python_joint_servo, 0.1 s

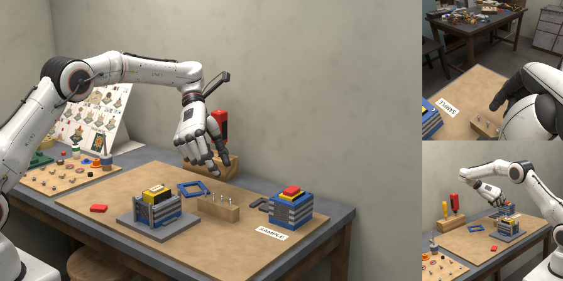R joints 4 42 63 -84 130 125, 648 -223 952, 15 -49 -86, -96 -27 -1, 31, tips 21 30 176, 22 104 179, 8 61 105, -15 57 94, -30 56 84. Torso joints 407. Base. Camera -414 -1049 1496, 73 59 -33, 62 -78 -2
arm.servo_j([0.065, 0.732, 1.094, -1.467, 2.272, 2.174])
arm.gripper.move(0.031)
arm.move_thumb(0.021, 0.030, 0.176)
arm.move_index(0.022, 0.104, 0.179)
arm.move_middle(0.008, 0.061, 0.105)
arm.move_ring(-0.015, 0.057, 0.094)
arm.move_little(-0.030, 0.056, 0.084)
torso.move(0.407)
base.move(0.000, 0.000, 0.000)

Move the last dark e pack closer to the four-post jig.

arm.servo_j([0.085, 0.915, 0.843, -1.597, 2.559, 2.068])
arm.move_thumb(0.021, 0.031, 0.176)
arm.move_index(0.022, 0.105, 0.179)
arm.move_little(-0.030, 0.056, 0.085)
